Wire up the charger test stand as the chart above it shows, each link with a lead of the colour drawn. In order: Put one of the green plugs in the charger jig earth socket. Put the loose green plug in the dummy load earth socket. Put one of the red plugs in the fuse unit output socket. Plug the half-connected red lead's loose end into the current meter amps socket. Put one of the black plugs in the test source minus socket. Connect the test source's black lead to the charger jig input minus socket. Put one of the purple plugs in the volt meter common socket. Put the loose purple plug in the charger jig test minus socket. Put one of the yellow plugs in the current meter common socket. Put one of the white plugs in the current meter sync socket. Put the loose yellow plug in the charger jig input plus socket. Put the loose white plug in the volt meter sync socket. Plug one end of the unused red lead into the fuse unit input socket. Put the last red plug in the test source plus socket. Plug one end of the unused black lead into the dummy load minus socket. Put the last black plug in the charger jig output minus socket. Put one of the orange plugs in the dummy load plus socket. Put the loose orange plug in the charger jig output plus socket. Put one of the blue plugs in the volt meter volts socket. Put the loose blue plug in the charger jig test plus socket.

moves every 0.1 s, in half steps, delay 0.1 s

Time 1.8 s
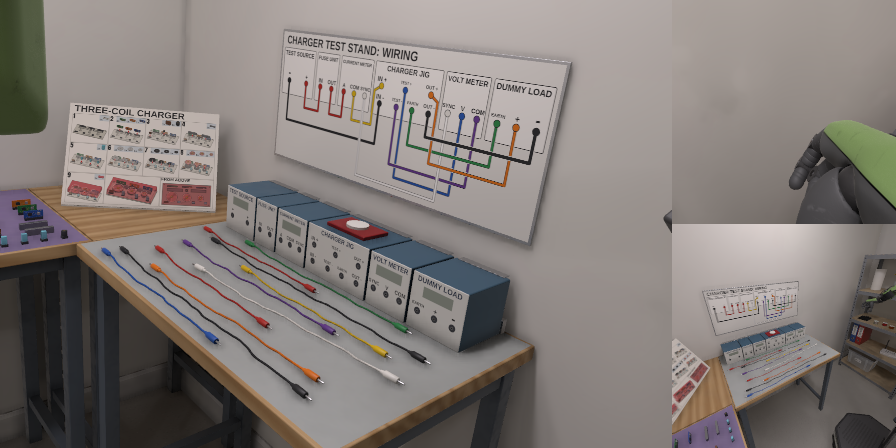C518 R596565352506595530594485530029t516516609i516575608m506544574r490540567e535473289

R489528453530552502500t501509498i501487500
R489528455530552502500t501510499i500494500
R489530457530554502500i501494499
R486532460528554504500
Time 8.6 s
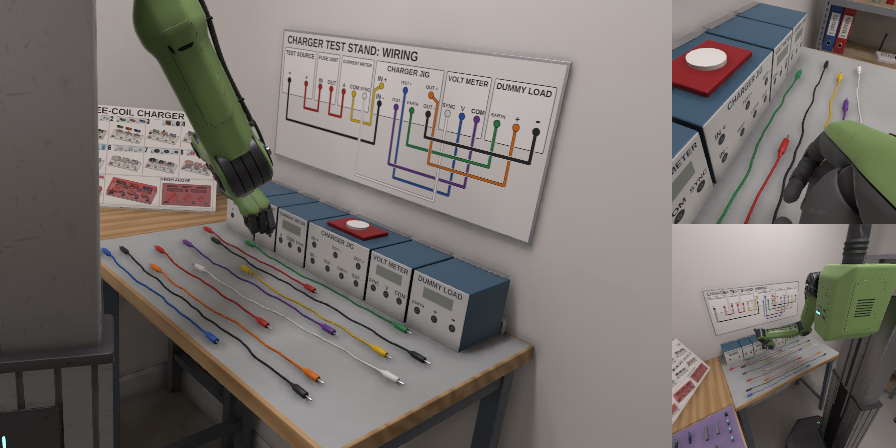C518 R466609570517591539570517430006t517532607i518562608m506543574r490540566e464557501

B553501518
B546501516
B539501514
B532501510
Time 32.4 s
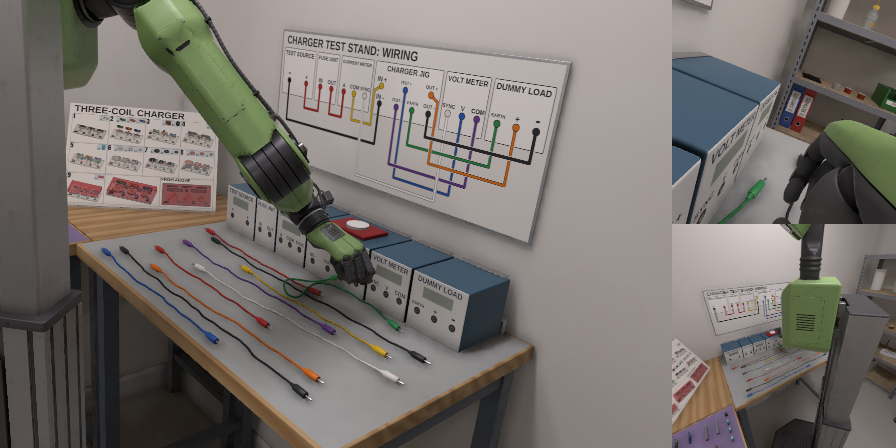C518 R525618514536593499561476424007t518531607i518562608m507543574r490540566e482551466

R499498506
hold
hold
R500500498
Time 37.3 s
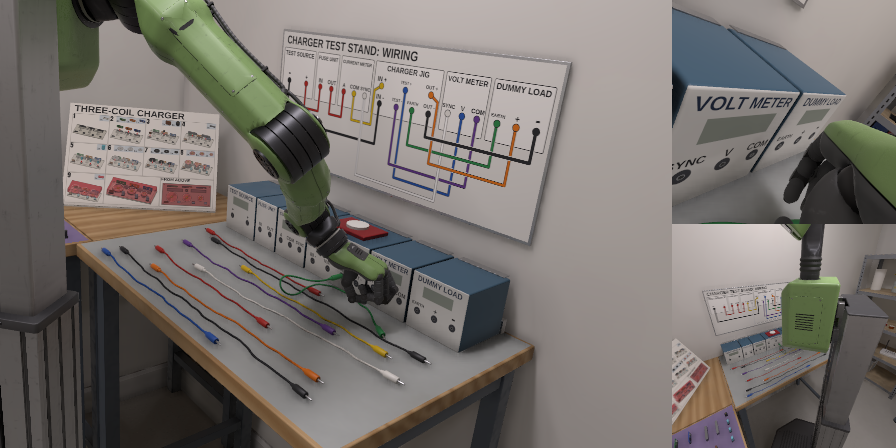C518 R530624511519598498595481477006t517532606i518562608m507543574r490540566e489538458

R488498508485484503500
R495500503496494501500
hold
hold
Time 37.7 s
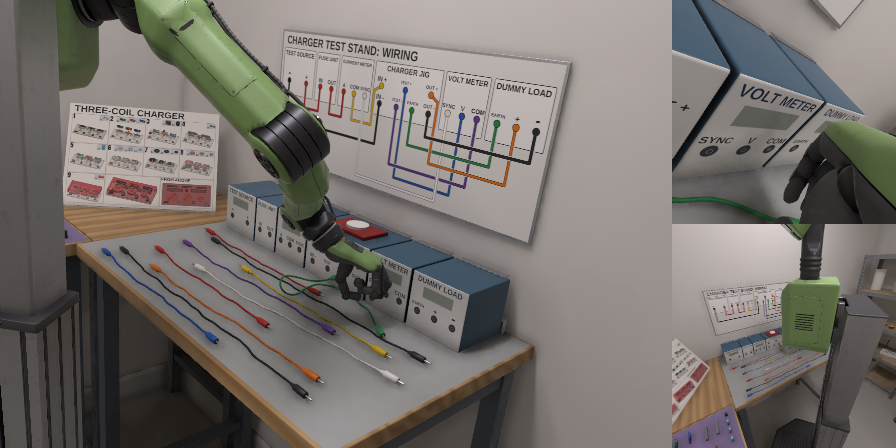C518 R528623512517598491598482488006t517532606i518562608m507543574r490540566e489538458

B500500499
B500500492
B500500477
R500500498 B500500460
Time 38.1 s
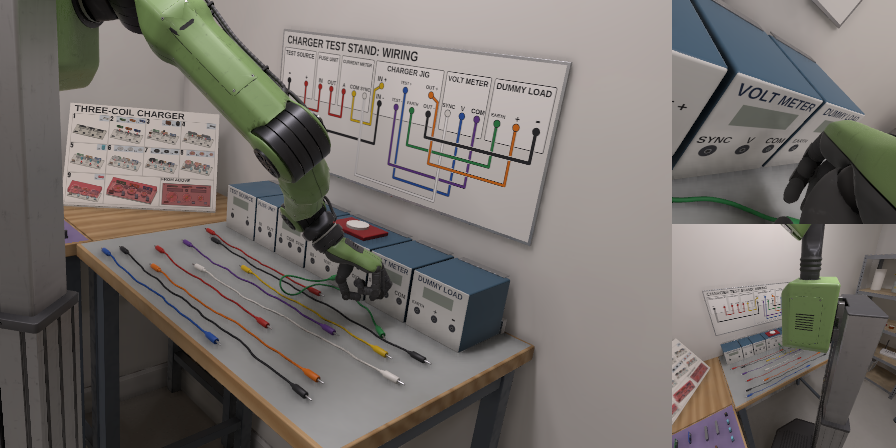C518 R529623510517598491597482487006t517532606i518562608m507543574r490540566e488538455

B500500445
R501500496 B500500435
R499500496 B500500428
B500500426
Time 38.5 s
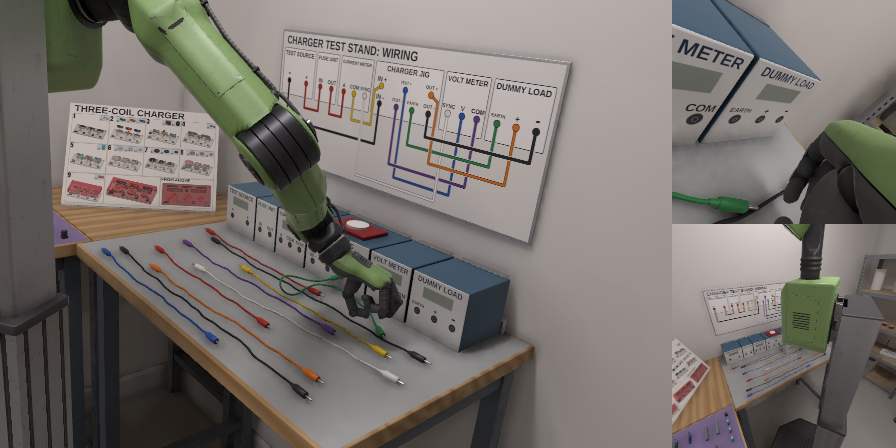C518 R532623486516598489594482472006t517532606i518562608m507543574r490540566e483538437

B500500429
B500500436
B500500447
B500500461
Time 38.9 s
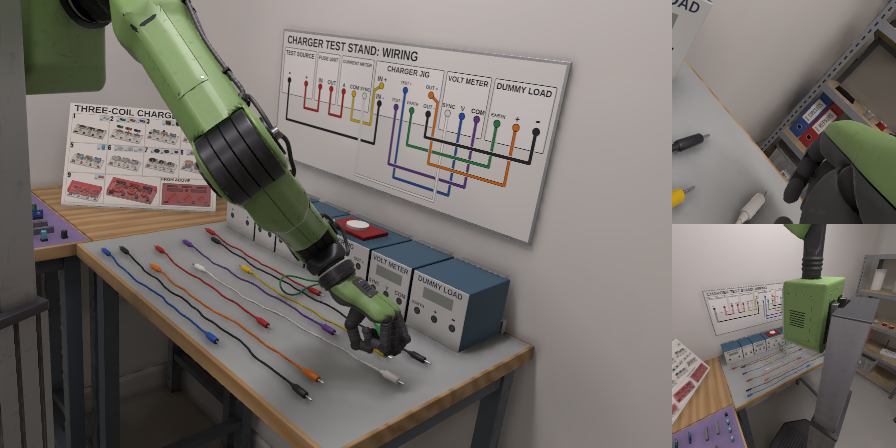C518 R530623456513598486587482454006t517532606i518562608m507543574r490540566e473538418

R501500504 B500500477
hold
R501498504
hold
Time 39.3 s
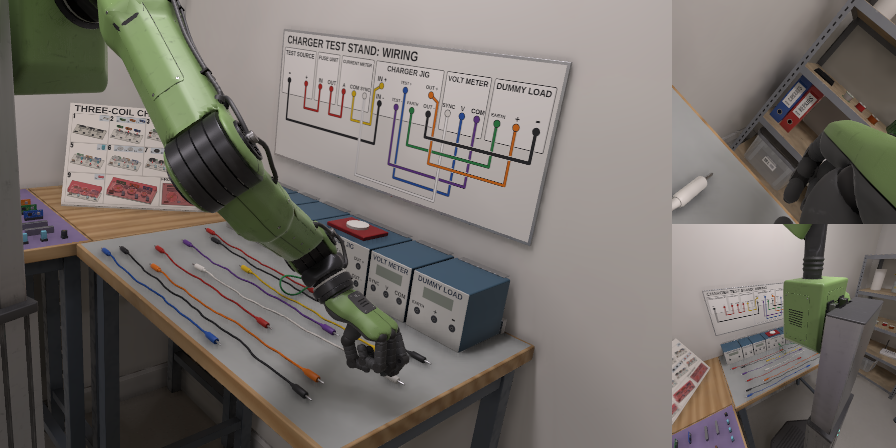C518 R529623447512598485584482449006t517532606i518562608m507543574r490540566e470538415

hold
hold
hold
R503504523499488506500
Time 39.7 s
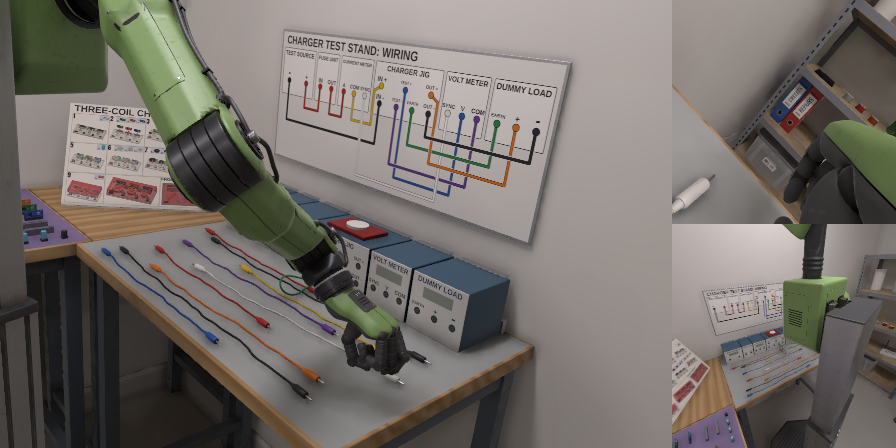C518 R529623448512598485584482449006t517532606i518562608m507543574r490540566e471538415

R508508549498474510500
R514512570499464514500
R516512581497456514500
R515510587495452513500
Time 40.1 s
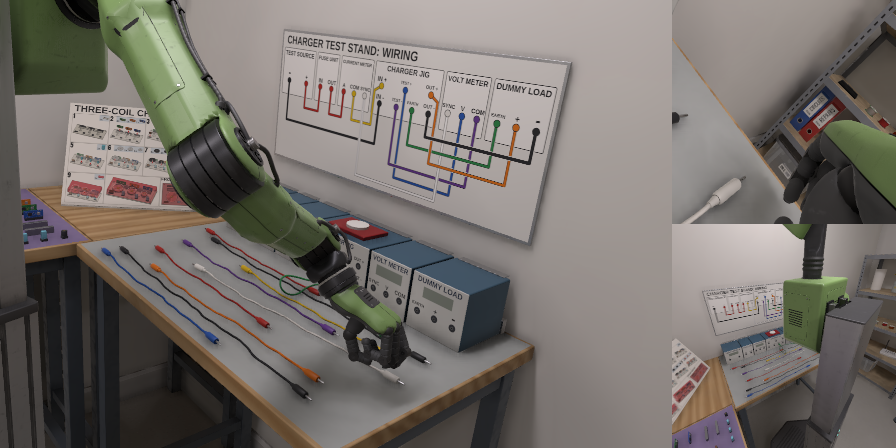C518 R531625458508599486593488466006t517532606i518562608m507543574r490540566e470543419

R514508589496450511500
R514506591496450507500
R514504591495448505500
R512502588494448501500
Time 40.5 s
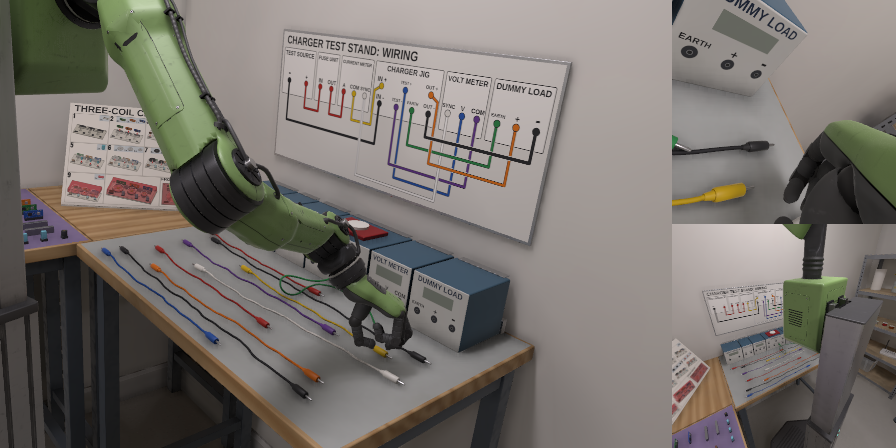C518 R534627476506599485600494501006t517532606i518562608m507543574r490540566e469551427

R511500584494450499500
R509498575495456497500
R507498567495462495500
R505496554497468495500
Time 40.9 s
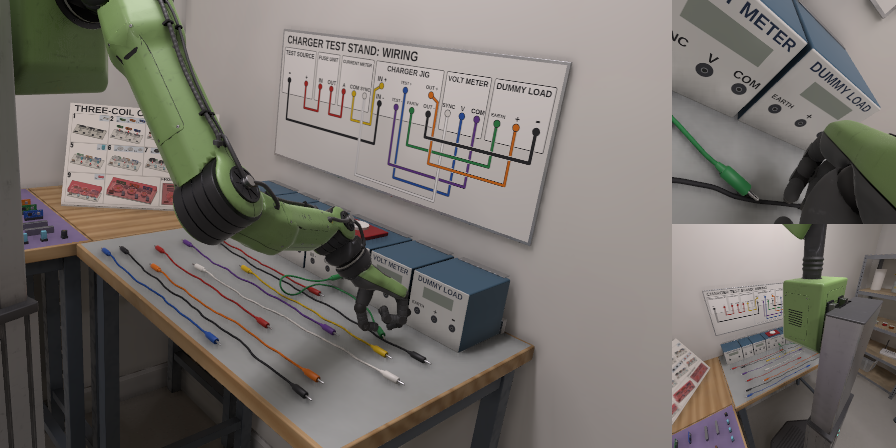C518 R536626493512598483594494534006t517532606i518562608m507543574r490540566e468557435

R504498542497476495500
R501498523498486498500
hold
R500500500
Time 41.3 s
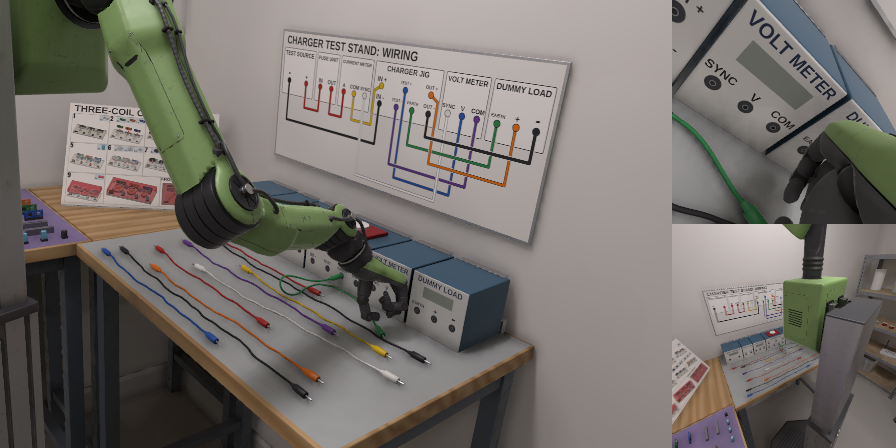C518 R537626500517597483588492547006t517532606i518562608m507543574r490540566e468559438

hold
hold
R498504508499506504500
R496510518501512506500
R492516529500518510500
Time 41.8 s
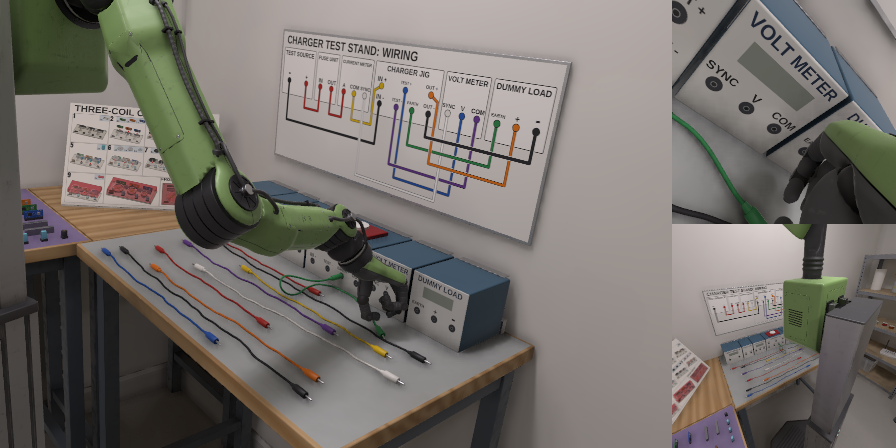C518 R537627501515597483589494545006t517532606i518562608m507543574r490540566e467560440

R489520534501518513500
R488522536501516513500
R488524530501512513500
R492524521500508508500
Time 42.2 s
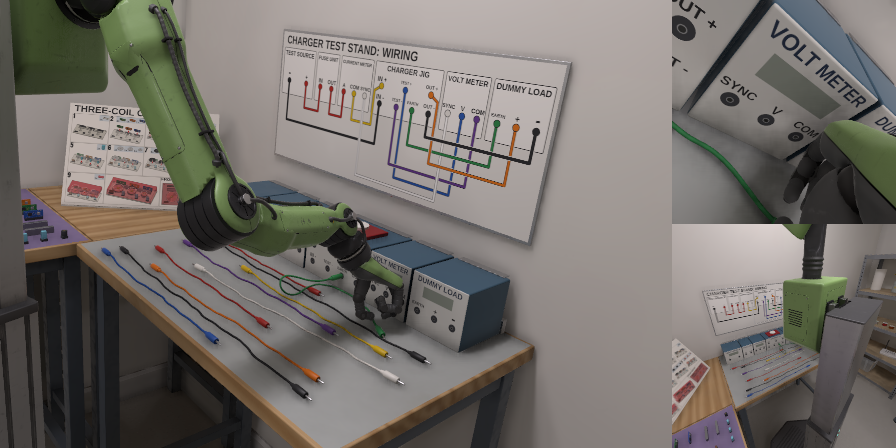C518 R535631508505598483594501534006t517532606i518562608m507543574r490540566e466565451

R494522509501504506500
R501512496500502502500
R505504485498500500500
R507502477494500499500
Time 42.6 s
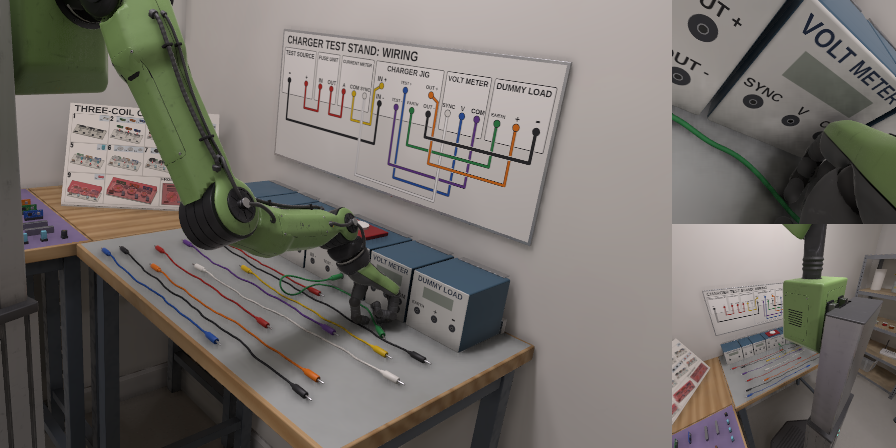C518 R534635509501598482595504531006t517532606i518562607m507543574r490540566e466566453

R507502477
hold
Ri500501501
R500502498
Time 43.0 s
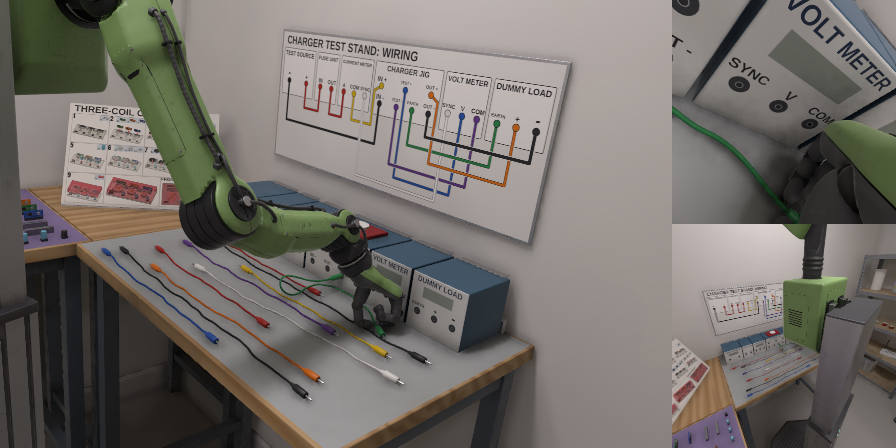C518 R535635506502598480595504531005t517532606i518562607m507543574r490540566e466565452

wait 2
Rt500504500i500496501
hold
Rt500504500i500496500
Ri500495500
